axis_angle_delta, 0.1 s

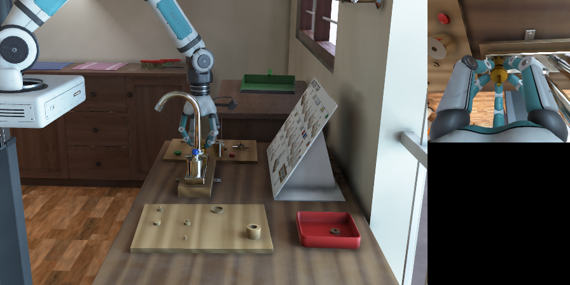R 514 213 897, 0 0 -100, -82 -58 0, 38, tips 0 -27 146, 26 -9 146, 16 22 146, -16 22 146, -25 -8 146. Base. Camera 678 -1242 1352, -8 95 -30, 100 8 0

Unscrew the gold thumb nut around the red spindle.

rotation: -0.07 -0.01 1.00 0.2; gripper: 3.0; thumb: 0.0 0.4 0.0; index: -0.4 0.2 0.0; middle: -0.2 -0.3 0.0; ring: 0.3 -0.4 0.0; little: 0.4 0.1 0.0
base: 0.0 0.0 0.0
